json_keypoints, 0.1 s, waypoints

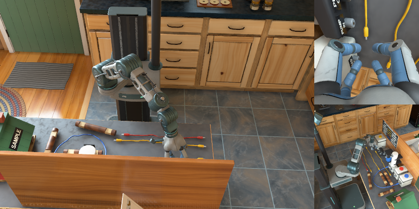R 608 280 103, 26 22 -94, -70 71 -3, 42, tips 0 -30 158, 30 0 158, 0 31 158, -30 0 158. Base. Camera 1458 170 1401, -68 0 -73, -1 100 1
{"arm": {"points": [576.0, 253.5, 216.0, 629.3, 257.6, 104.2, 586.0, 301.9, 102.3], "thumb": [0.0, -30.4, 157.6], "index": [30.5, 0.0, 157.6], "middle": [0.0, 30.5, 157.7], "ring": [-30.2, 0.0, 157.7]}, "base": [0.0, 0.0, 0.000]}

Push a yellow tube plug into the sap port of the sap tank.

{"arm": {"points": [579.0, 254.8, 207.3, 627.5, 263.9, 95.2, 593.9, 298.5, 93.9], "thumb": [0.0, -22.9, 154.6], "index": [18.5, 0.0, 152.6], "middle": [0.0, 18.5, 152.6], "ring": [-18.2, 0.0, 152.7]}, "base": [0.1, 0.0, 0.000]}
